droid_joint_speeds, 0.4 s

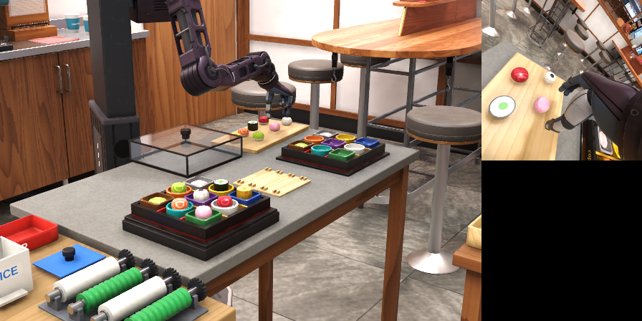R joints -5 32 -26 116 16 -60 17, 384 -137 74, 0 0 -100, 94 34 0, 60, tips 12 3 105, 20 75 106, 5 76 105, -8 34 55, -18 33 49. Torso joints 830. Base. Camera -461 -1998 607, 34 88 -32, 93 -36 -1

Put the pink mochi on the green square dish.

[0.02, -0.05, -0.07, -0.06, -0.04, 0.04, -0.04, 0.25, 0.000, 0.000, 0.000, 0.000, 0.000, 0.000, 0.000, 0.000, 0.000, 0.000, 0.000, 0.000, 0.000, 0.000, 0.000, 0.000, 0.000, 0.000, 0.000]
